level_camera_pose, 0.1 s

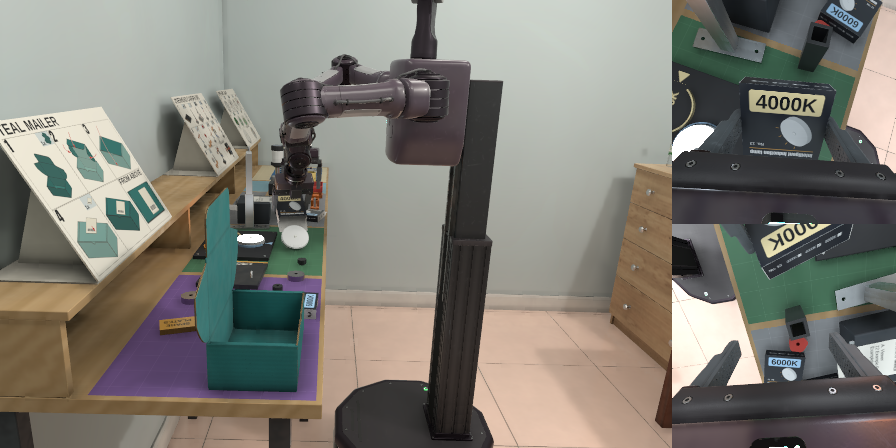R -103 351 1689, 0 100 0, -100 0 7, 102. L -128 395 1563, -14 85 51, 96 0 27, 88. Base. Camera 504, 1 28 96, 100 -3 0
R474588672500600500400500507102 L468599641486585551596500527088 B500500500

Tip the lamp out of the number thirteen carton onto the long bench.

L469594640487588546596500527084
